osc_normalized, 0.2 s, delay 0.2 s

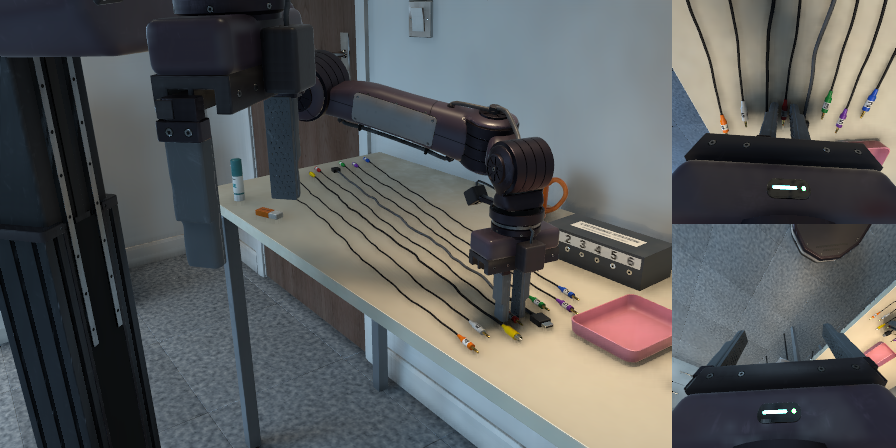R 382 -341 312, 0 0 -100, 0 100 0, 110. L 540 110 14, 0 0 -100, 79 61 0, 16. Base. Camera 553 -681 444, -29 89 -36, 95 30 -4

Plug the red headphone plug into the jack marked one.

[0.000, 0.000, 0.000, 0.000, 0.000, 0.000, -1.00, -0.003, 0.002, -0.001, -0.005, -0.002, -0.007, 0.71, 0.000, 0.000, 0.000]
